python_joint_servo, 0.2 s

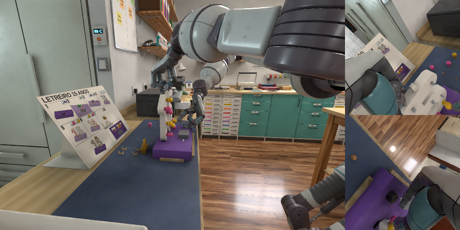R joints 151 47 -142 112 1 21 -17, 729 -85 93, 73 59 -34, -68 55 -48, 15, tips 22 34 153, 23 84 155, 9 54 93. L joints 130 31 -85 95 74 -70 43, 819 -24 248, 1 0 -100, -91 42 -1, 0, tips 30 -55 100, 26 -60 154, 8 -55 93. Torso joints 387. Base. Camera 683 716 354, 12 -96 -27, -99 -13 0
right.servo_j([2.640, 0.815, -2.477, 1.960, 0.014, 0.360, -0.297])
right.gripper.move(0.015)
right.move_thumb(0.022, 0.034, 0.153)
right.move_index(0.023, 0.084, 0.155)
right.move_middle(0.009, 0.054, 0.093)
left.servo_j([2.265, 0.535, -1.490, 1.653, 1.288, -1.223, 0.745])
left.gripper.move(0.000)
left.move_thumb(0.030, -0.055, 0.100)
left.move_index(0.026, -0.060, 0.154)
left.move_middle(0.008, -0.055, 0.093)
torso.move(0.387)
base.move(0.000, 0.000, 0.000)

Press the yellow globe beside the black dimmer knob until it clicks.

right.servo_j([2.677, 0.758, -2.506, 1.913, -0.092, 0.456, -0.233])
right.gripper.move(0.017)
right.move_thumb(0.022, 0.032, 0.154)
right.move_middle(0.009, 0.055, 0.093)
left.servo_j([2.266, 0.536, -1.489, 1.654, 1.289, -1.223, 0.744])
left.move_index(0.026, -0.057, 0.153)
